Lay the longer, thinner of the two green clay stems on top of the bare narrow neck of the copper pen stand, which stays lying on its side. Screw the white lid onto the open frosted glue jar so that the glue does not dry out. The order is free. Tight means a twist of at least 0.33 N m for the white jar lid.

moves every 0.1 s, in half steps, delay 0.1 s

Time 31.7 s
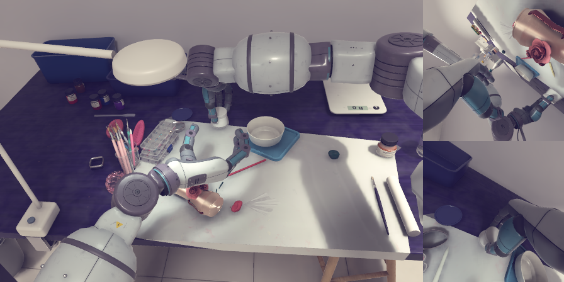C540 R491658471500600500536500593047t522522653i531591655m506588654e593598415 L491627403520492598404479518083t521494653i530391654m506390654e417640250

R500500500500436500500t499492500i499511499m500512500e569492504
R501500498499416502500t499495500i499506500m500508500
R501498498499408502500t499498500i500502500m500503500e584494500
R503500499498408504500
R502498501498414504500t500501500e563492497
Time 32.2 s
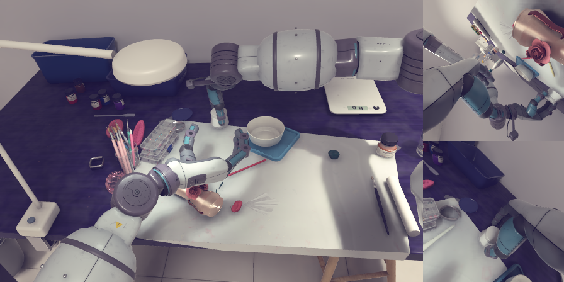C540 R491658471502600500475500597066t522514653i530601655m506601654e609596415 L491627403520492598404479518083t521494653i530391654m506390654e417640250

R502500501498422504500e546486497 L500502500
R500498500498428504500
R500498500496432503500
R500500500496434503500
R499500502496436503500
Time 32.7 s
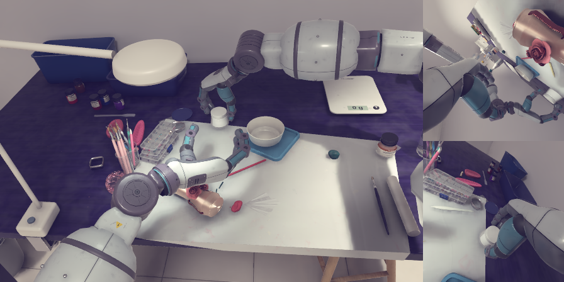C540 R491658471501600501414501551065t521515653i530601655m506601654e619596415 L491627403520492598404479518083t521494653i530391654m506390654e417640250

R500500500496436503500
R500500500496436503500
R500500500499440502500
R500500500499448502500
R498500499497466501500
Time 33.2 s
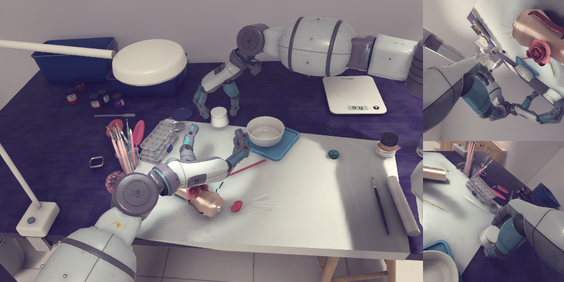C540 R492658471500600501400500501065t521515653i530601655m506601654e613602415 L491627403520492598404479518083t521494653i530391654m506390654e417640250

R498500499498486499500
hold
hold
R500496500t500501500i500499500
R500494500t500504500i500496500m500496500
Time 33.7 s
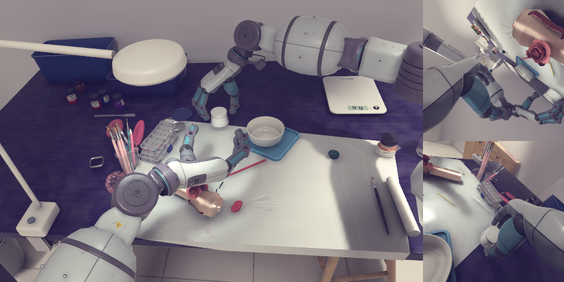C540 R492658471500600500401500485065t521515653i530601655m506601654e609603415 L491627403520492598404479518083t521494653i530391654m506390654e417640250

Rt500508500i500492500m500493500
Rt500510500i500490500m500490500
Rt500511500i500489500m500489500
Rt500510500i500489500m500489500
Rt500504499i500496499m500500499
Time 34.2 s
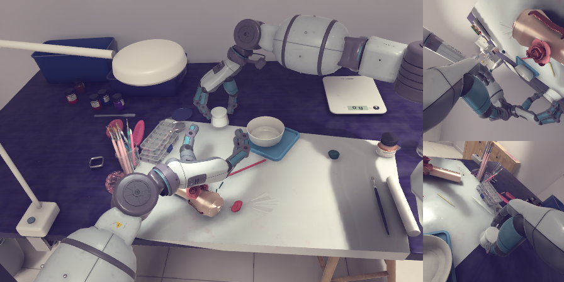C540 R491657471500600500401500485046t521524654i530591655m506590654e609603415 L491627403520492598404479518083t521494653i530391654m506390654e417640250

Rt501519496i500489497m500498498
R500508500t503533491i499481494m501494497
R500512500500502500500t504536489i499477493m501490497
R498510499500514500500t504537489i499474493m501488497
R498510499500530500500t504536489
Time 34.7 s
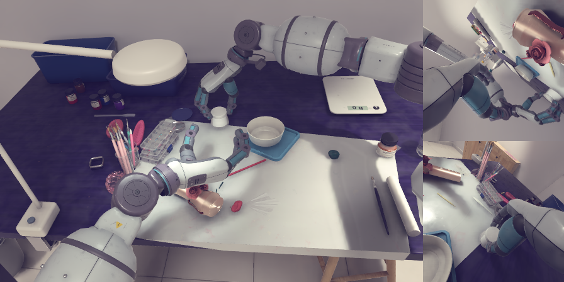C540 R492658471500600500401500487042t521527653i530590654m506589653e610603415 L491627403520492598404479518083t521494653i530391654m506390654e417640250

R499510502501550498500e540482499
R499510502501562498500e542474500
R501510503500566500500e536478499
R500510500500566500500e525490499
R500510500501566498500e514504498
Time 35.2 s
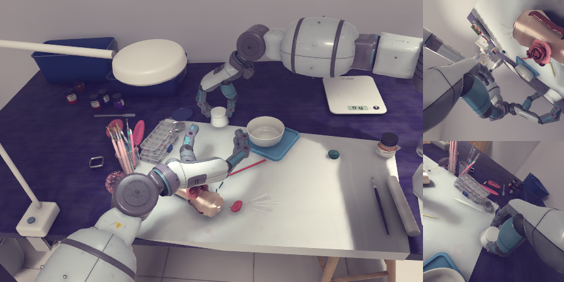C540 R491658471500600500405500531042t521527653i531589654m506589654e618599415 L491627403520492598404479518083t521494653i530391654m506390654e417640250

R499510502503568499500
R501510503503570499500
R501510503501572498500
R499510502501572498500
R499510502501570498500e452500504
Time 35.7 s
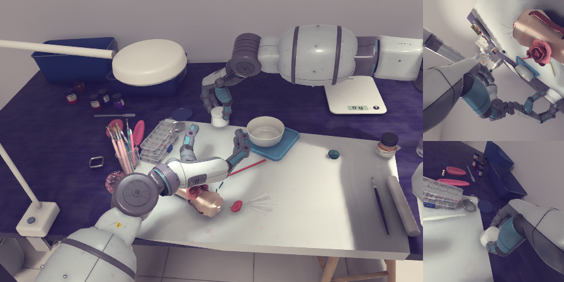C540 R491658471499600499448500585042t521527653i531589654m506589654e615599415 L491627403520492598404479518083t521494653i530391654m506390654e417640250

R499510502502570496500e445498503
R499510502502570496500e435502502
R501510503500570496500e429504500
R501510503500570496500t505536489e424506497
R501510503502560496500e433496497
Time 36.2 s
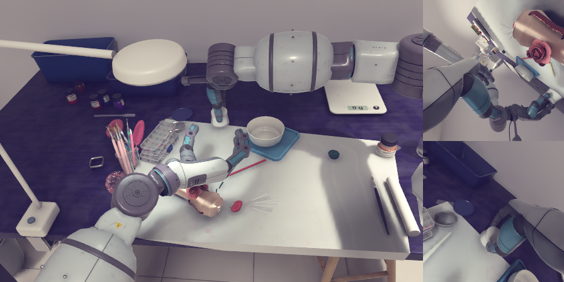C540 R491658471499600500503500600042t521527653i531589654m506589654e603599415 L491627403520492598404479518083t521494653i530391654m506390654e417640250

R500510500501544498500e448492497
R502510501499526497500
hold
hold
R500504500t504531492i499478495m500490498
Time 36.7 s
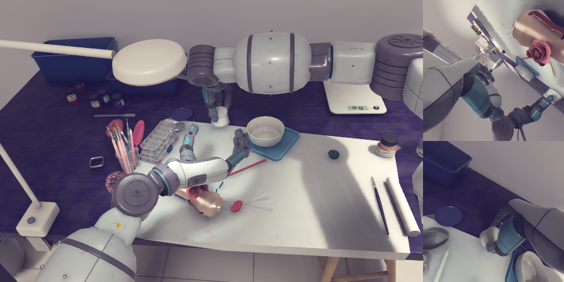C540 R491658472499600500537500593042t522527653i531589654m506589654e593598415 L491627403520492598404479518083t521494653i530391654m506390654e417640250

R500502500t502513497i499491498m500496499
R500502500t499500500i500499500m500500499
Rt500499500i500501500m500501500
R500502500
R500502500500498500500t500500499i500501500m500501500
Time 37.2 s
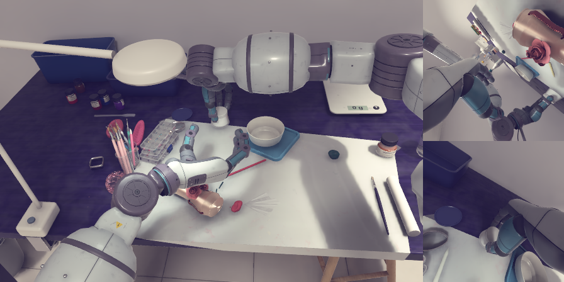C540 R491658472500600500537500593046t522524653i531591655m506590654e593598415 L491627403520492598404479518083t521494653i530391654m506390654e417640250

R500502500500482500500t500499500i500502500m500502500
R500502500500460500500t500494500i500506500m501507500
R500500500500436500500t499490500i499509500m500511500e566490505
R501498498499416502500i499508500m500509500
R501498498498408504500t500496500i499504500m500504500
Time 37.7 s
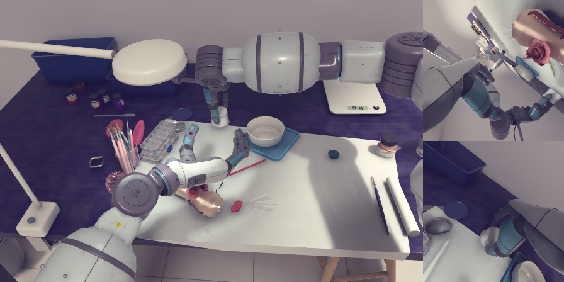C540 R491658471501600500501500600061t521517653i530599655m506599654e605597415 L491627403520492598404479518083t521494653i530391654m506390654e417640250

R503500499498408504500e579498498
R501500498498414504500
R501498498498420504500e546486497
R500498500498426504500
R501496503498432504500
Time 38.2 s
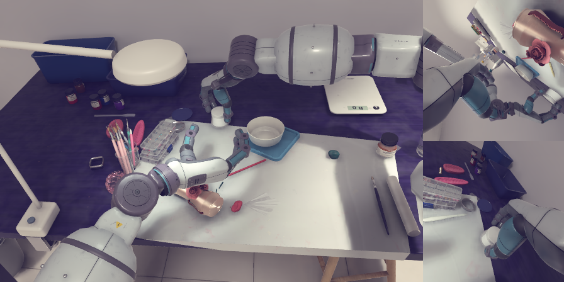C540 R491658471501600501429501570066t522515653i530601655m506601654e619595415 L491627403520492598404479518083t521494653i530391654m506390654e417640250

R502500501496436503500
R502500501496436503500
R500498500499434502500e480520499
R500498500499434502500
R500498500497440501500
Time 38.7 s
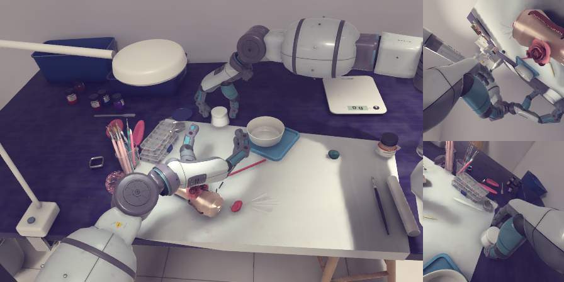C540 R491658471501600501403500523066t522515653i530601655m506601654e617599415 L491627403520492598404479518083t521494653i530391654m506390654e417640250

R500502500497448501500
R498500499497468501500
R500500500498488499500
hold
R500498500500500500500
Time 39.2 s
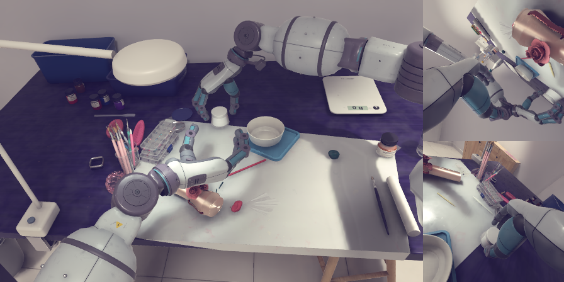C540 R492658471500600500401500485066t522515653i530601655m506601654e609603415 L491627403520492598404479518083t521494653i530391654m506390654e417640250

Rt500503500i500499500
R499500502t500506500i500495500m500496500
R500498504t500509500i500492500m500492500
R500496504t500511500i500490500m500490500
Rt500510500i500489500m500489500
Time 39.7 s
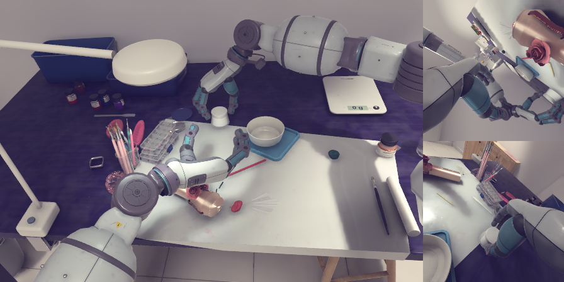C540 R491658471500600500401500485053t522522653i530595655m506595654e608603415 L491627403520492598404479518083t521494653i530391654m506390654e417640250

Rt500497500i500489500m500489500
Rt500507499i500494499m500499500
Rt502524494i500488496m500498498
Rt503540488i500483494m500496497
R500506500t503536490i500480495m500492497
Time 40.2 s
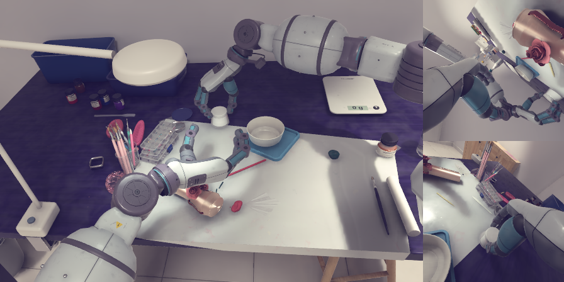C540 R491658471500600500401500485043t521527652i530590654m506591654e608603415 L491627403520492598404479518083t521494653i530391654m506390654e417640250

R500510500t504535490i499475494m500487497
R500510500500512500500t504534490
R500510500500528500500
R502510501501546498500
R502510501499560497500
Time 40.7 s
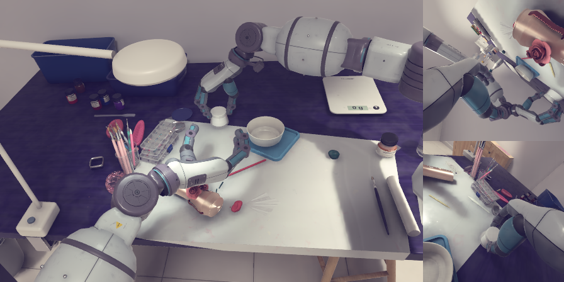C540 R491658471500600500400500505042t521527653i530589654m505590654e613602415 L491627403520492598404479518083t521494653i530391654m506390654e417640250

R501512503501566498500e538474500
R501512503501568498500e527480499
R501512503501568498500e517504497
R501512503501570498500
R501512503501572498500
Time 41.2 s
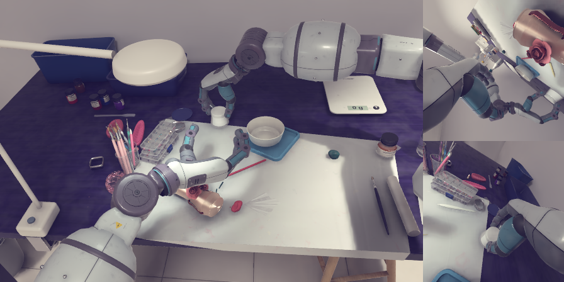C540 R491658472499600500422500562042t521527653i530589654m505589654e619600414 L491627403520492598404479518083t521494653i530391654m506390654e417640250

R501512503501572498500
R502512501501570498500
R502512501501570498500e456500504
R501510503500570496500e445498503
R501510503500570496500e435502502
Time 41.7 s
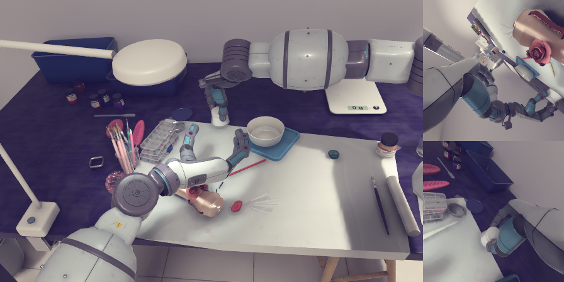C540 R491658472499600500476500597042t521527653i530589654m505589654e610600415 L491627403520492598404479518083t521494653i530391654m506390654e417640250

R502510501499572497500e431504500
R502510501499572497500e426504498
R502510501500560496500e433496497
R500510500500546496500e446492497
R500510500499528497500
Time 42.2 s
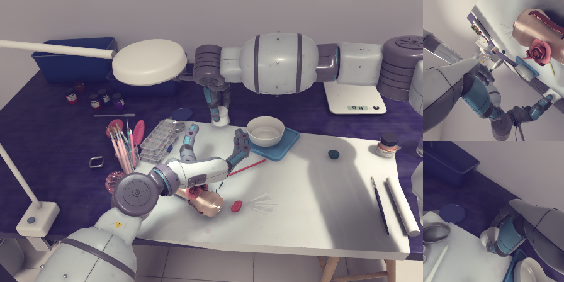C540 R491658472499600501532500595042t521527653i530589654m505589654e595599415 L491627403520492598404479518083t521494653i530391654m506390654e417640250

hold
hold
Rt505536489
hold
hold
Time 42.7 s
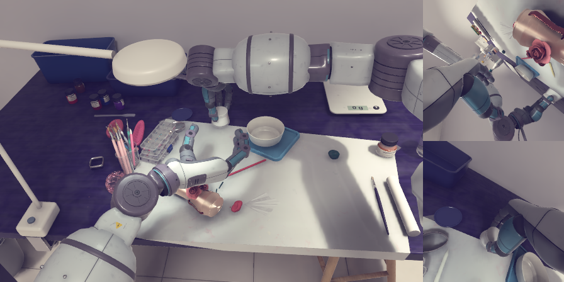C540 R491658472500600501537500593042t521527653i530589654m505589654e593599415 L491627403520492598404479518083t521494653i530391654m506390654e417640250

hold
hold
hold
hold
hold
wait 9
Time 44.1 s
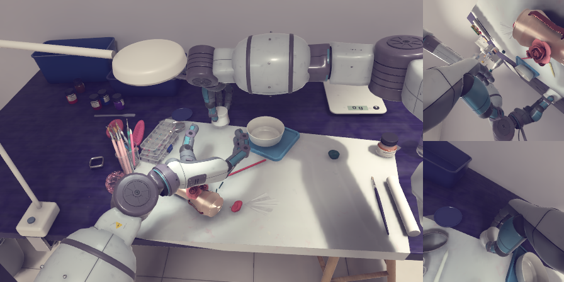C540 R491658472500600501537500593042t522527653i530589654m505589654e592599415 L491627403520492598404479518083t521494653i530391654m506390654e417640250

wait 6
R503490499t502536489m502489496
R502468496
R500442491
R502422481500496500500e512462503
R504412469500482500500e529456505
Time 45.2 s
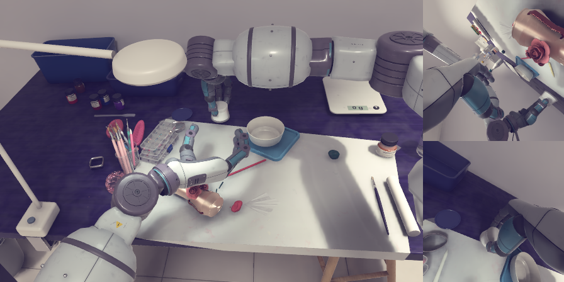C540 R491648470500600500536500593042t521527653i530589654m507590654e594594415 L491627403520492598404479518083t521494653i530391654m506390654e417640250

R505416458498464499500e547460504
R505438456498452499500e558472503
R505456458500446500500e561482502
R505468456498444499500e564490500
R505470456497444501500t505536489e565490498
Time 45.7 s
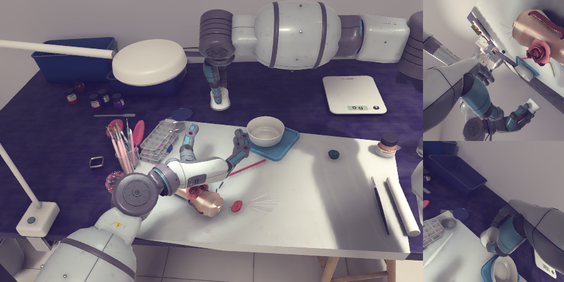C540 R493632458501600501493499600042t521527653i530589654m507590654e609587416 L491627403520492598404479518083t521494653i530391654m506390654e417640250

R505468456497444501500e562492496
R505470456497444501500e555496495
R503470457497444501500e556496494
R505474456497444501500e547496494
R505474456497444501500e543498494
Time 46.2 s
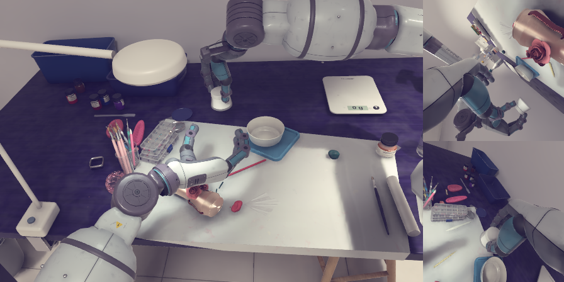C540 R494624446501600501444500583042t521527653i530589654m507590654e623585415 L491627403520492598404479518083t521494653i530391654m506390654e417640250

R505476456497442501500e538500494
R503476457496442503500e534500494
R503476457496444503500e529500494
R505478458497444501500
R505480458497444501500
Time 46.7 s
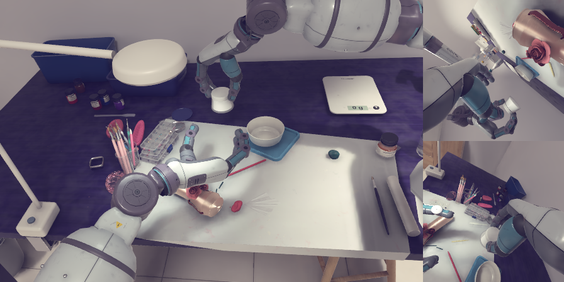C540 R495617434500600501410500543042t521527653i530589654m507590654e631585413 L491627403520492598404479518083t521494653i530391654m506390654e417640250

R504484460497446501500
R504486464497452501500
R502486472497462501500
R501490479498474499500
R499496488498486499500e497496501
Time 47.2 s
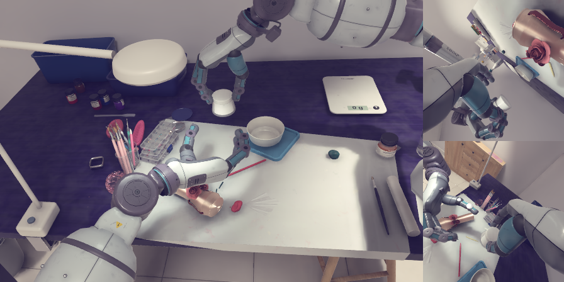C540 R496614426499600501400499507042t521527653i530589654m507590654e632587413 L491627403520492598404479518083t521494653i530391654m506390654e417640250

hold
hold
R500498500498500499500
hold
R500498500
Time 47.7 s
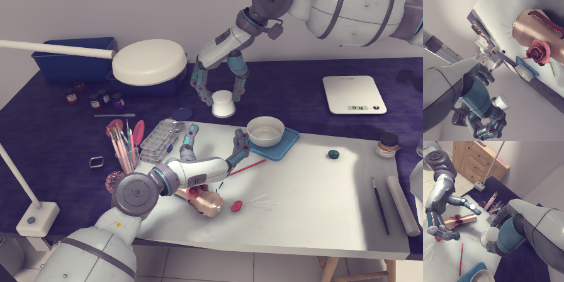C540 R496614425500600500400500503042t521527653i530589654m507590654e631586413 L491627403520492598404479518083t521494653i530391654m506390654e417640250

L500500504
L504498524
L509496546e507490545
Rt505536489m500488497 L512494559e510488558
L509494560
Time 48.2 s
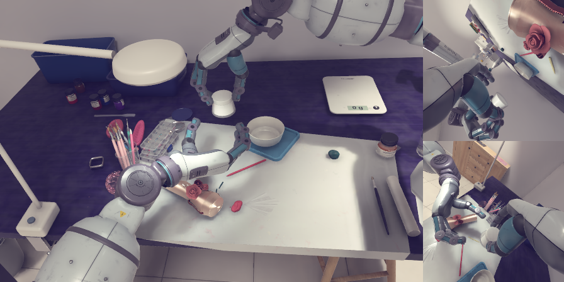C540 R496613425500600500400500503042t522527653i530589655m507590654e631586413 L492626412520491598404479518083t521494653i530391654m506390654e418639259

L508496553
L507496541
L506496534
L506496529
L504498520
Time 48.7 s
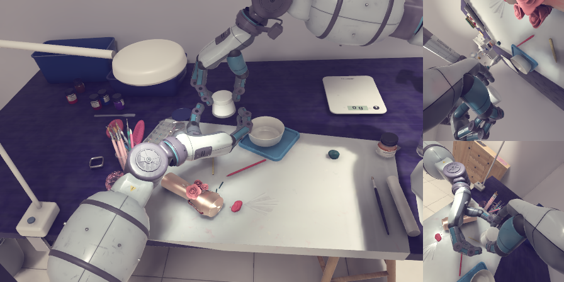C540 R496613425500600500400500503042t522527653i530589655m506589654e631586413 L494625422520492598404479518083t521494653i530391654m506390654e421638268

hold
hold
hold
hold
Lt500498500i500503500m500502500
Lt500494500i500507500m500505500
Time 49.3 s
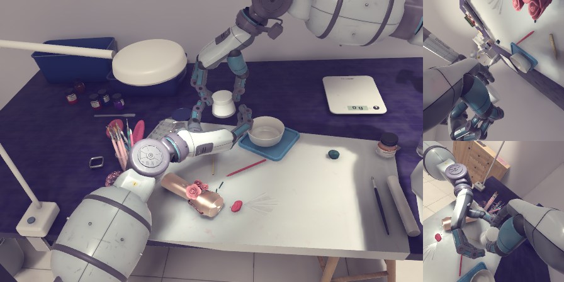C540 R496614425500600500400500503042t522527653i530589655m506589654e631586413 L495625424520492598404479518082t521493653i530391654m506391654e422638271

Lt500491500i500510500m500509500
Lt500489500i500511500m500510500
Lt500489500i500511500m500511500
Lt500490500i500511500m500511500
Lt500491500i500511500m500499500
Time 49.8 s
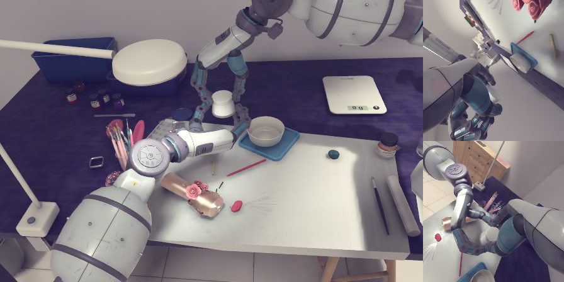C540 R496613425500600500400500503042t522527653i530589655m506589654e631586413 L495625424520492598404479518053t521479653i530407654m506403655e422638271

Lt500491500i500510501m500498500
Lt500491500i500504501
Lt500504500i500504500
Lt501490498i500507498m500507499
Lt502476493i500516495m500512497
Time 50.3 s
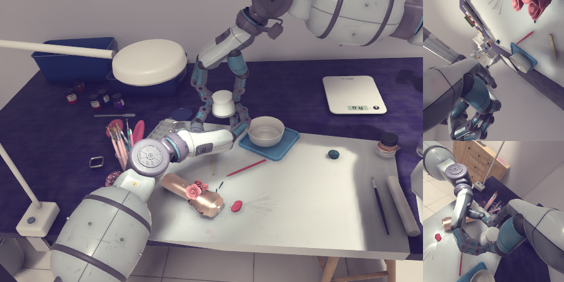C540 R496613425500600500400500503042t523527653i530589655m506589654e631586413 L495625424520492598404479518044t521474653i530417655m506402655e422638271

Lt504463488i500521492m500514496
Lt503466489i499516494m501514496
Lt503466489i499512496m501519496
Li499509497
hold
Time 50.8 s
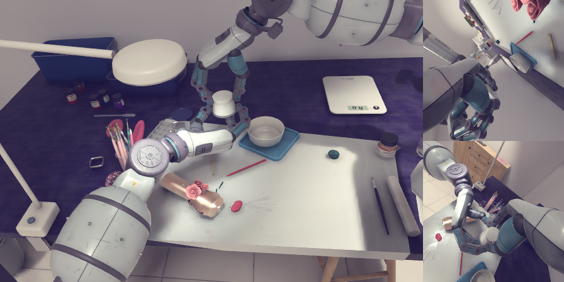C540 R496613425501600500400501503042t522527653i530589655m506589654e631586413 L494625424520492598404479518034t521468652i530427651m504400655e422638271

Li499509497m502520495
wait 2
R498500499501508503500
R497500501501518503500
R499500502499528502500
R497500501500538500500
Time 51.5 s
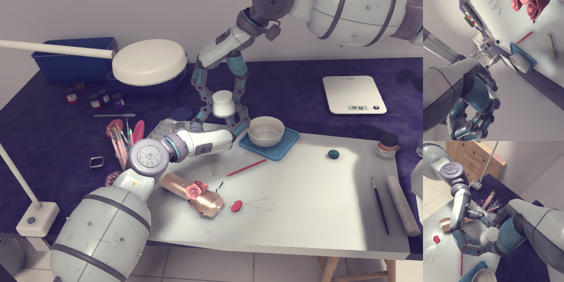C540 R496613425500600499401501515042t522527653i530589655m506589654e632585413 L494625424520492598404479518034t521468652i530428652m504400655e422638271

R498500499502542501500
R498500499502540501500
R499500502502540501500
R499500502502540501500e493486501
R497500501502534501500 Li499508498m503521495
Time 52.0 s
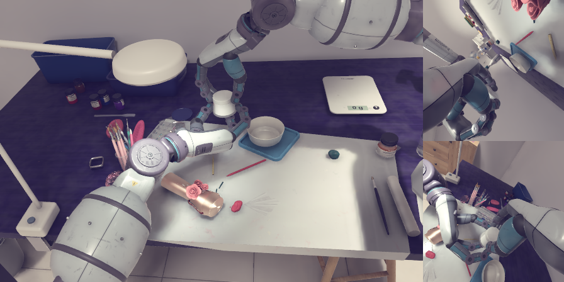C540 R496614425501600499413501550042t520527653i530588655m506590654e631583413 L494625424520492598404479518034t521468653i530428652m504401655e422638271

R499498502502524501500
R499498502502514501500
hold
hold
R499500502502510501500
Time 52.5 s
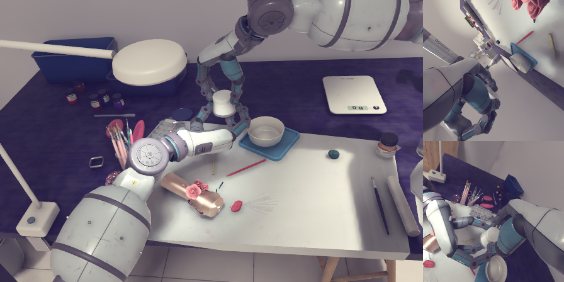C540 R496613425501600500419501559042t518527653i531588655m506590654e630582413 L494625424521492598404479519034t521469653i530428652m505401655e422638271

R499500502502520501500t510536489
R498500504502532501500
R498500504502538501500
R498500504502534501500e483490503
R501498503502526501500t512536489i498478493 Li499506498
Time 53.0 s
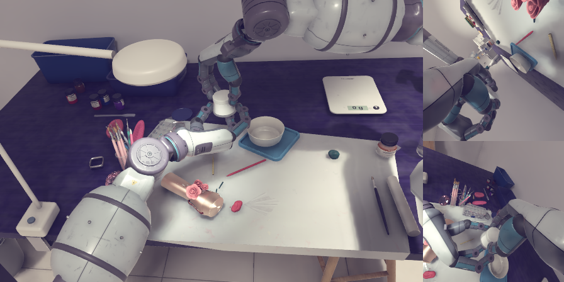C540 R496614425500600500434500575042t517527652i531587655m506590654e627581414 L494625424521492597404479519034t521469653i530428652m505401654e422638271

R501498503500516500500
Rt514537489m500487495
hold
Rt515537490m500487496
R499498502502504501500 Lt502475493i499504499m502515497
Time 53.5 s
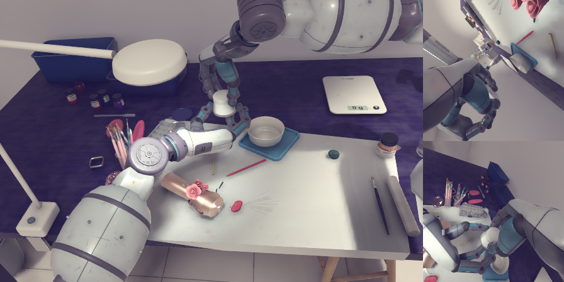C540 R496614425500600499440501580042t517526653i531587654m506589654e626580414 L495625424521492597404479519034t521469653i530428652m505401654e422638271

Lt501491498i500501499m501505499
Rt515538488 Lt500501500i500499500m500500501
Lm500499501
R500500500 Li500498500
Rt503538488m500491497 Lt500499499i500498500m500499499
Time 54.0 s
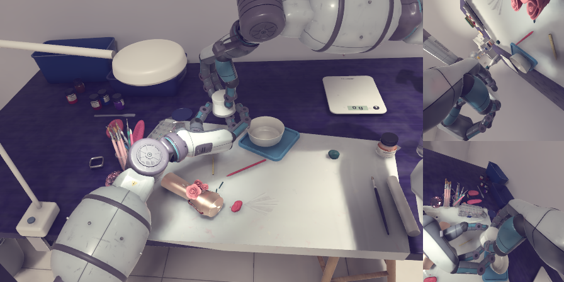C540 R496613426500600500441500581041t530526653i529589654m506586653e625580414 L494625424520492598404479518039t521472653i530427652m505399655e422638271

Rt500537489 Lt500501499i500496500m500497499
Rt498536489 Lt500506500i500487502m500493500
Lt500511500i500476502m501491500
Lt500514500i499469501m501490500
Rt498536489m502491497 Lt500512500i500480501m501490500
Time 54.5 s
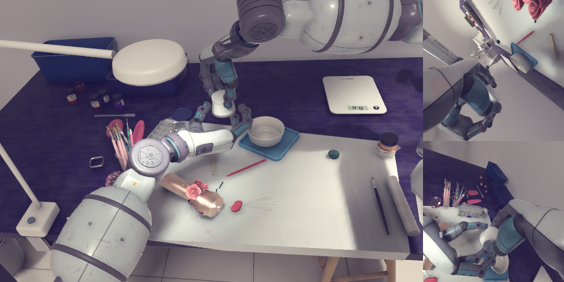C540 R496613426500600500441500581041t529527653i529589654m505587653e625580414 L495625424520492598404479518065t521482653i530404654m505390655e422638271

Lt500510500i500488500m500489500
Lt501508501i500494501m500490500
Lm500494499
Lm500499500
Rt499536489 Lt500501500
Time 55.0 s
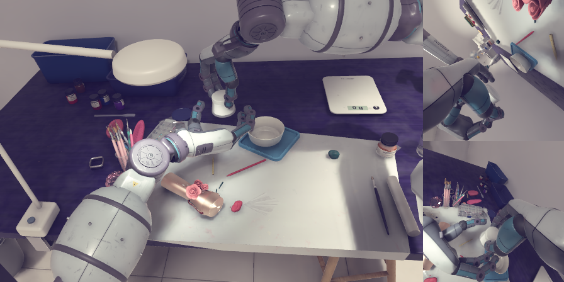C540 R496613426500600500441500581042t526527653i529589654m506588653e625580414 L495625424520492598404479518091t522495654i530389655m505378654e422638271

Lm500503501
Lm500503500
Lm500503500
Lm500503500
hold
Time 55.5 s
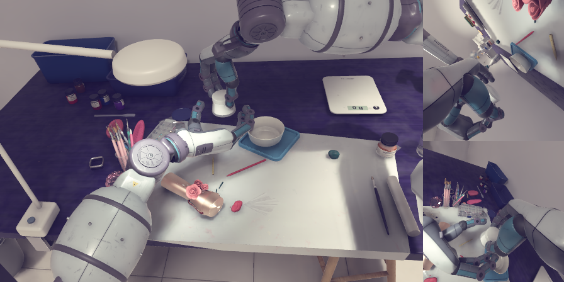C540 R496613426500600500441500581042t523527653i530589654m506589654e625580414 L495625424520492598404479518088t521495654i530389655m506382655e422638271

Lm500503500
Lm500503500
Lm500503500
Lm500503500
Rt501535489 Lm500503500
Lm500503500
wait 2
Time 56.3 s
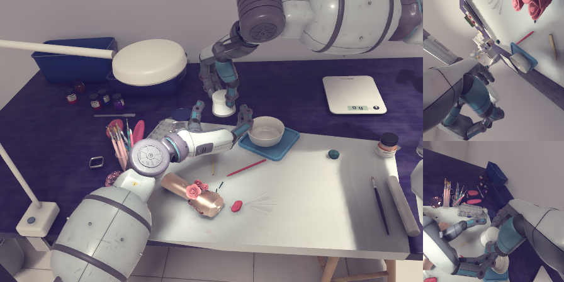C540 R496613426500600500441500581042t522527653i530589654m506589654e625580414 L495625424520492598404479518085t521495654i530389655m506388655e422638271

hold
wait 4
L500500496
L495502469
R500502504 L487504439
R497512525500498500500 L479506410
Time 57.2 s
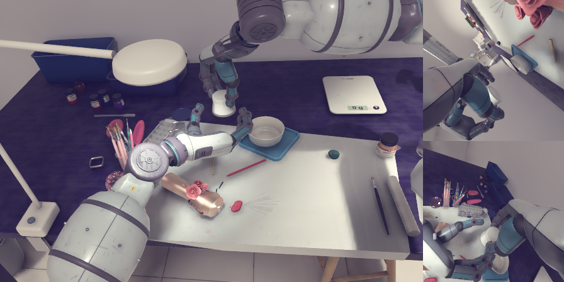C540 R496614426500600500441500581042t522527653i530589654m506589654e625580414 L493626417520492598404479518085t521495654i530389655m506389655e420638264

R494524550500496500500 L475504395500498500500
R492538574500494500500e502518501 L467504392500496500500
R490546591500492500500e497518501 L464500390500494500500
R489552597500492500500e497522501 L460498388500492500500
R489554597502492501500e490524502 L458496389500490500500
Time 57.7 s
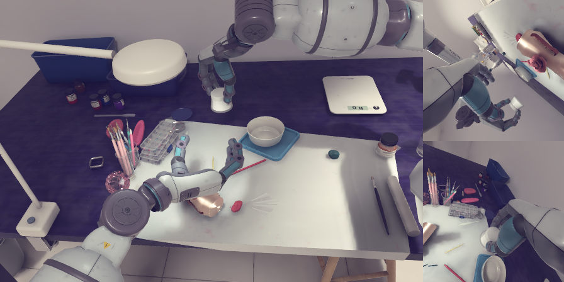C540 R493624446501600499436501577042t522527653i530589654m506590654e624585414 L484626388514493599403479512085t521495654i530389655m506389655e413635233

R492556596502492501500e486526502 L459496390502490501500
R492560596501494503500e481528502 L459496390502492501500
R491572584501494503500e479530501 L459496390501492498500
R493584565502494501500e479538501 L458498392501490498500
R497582539e491532500 L460496399502490501500
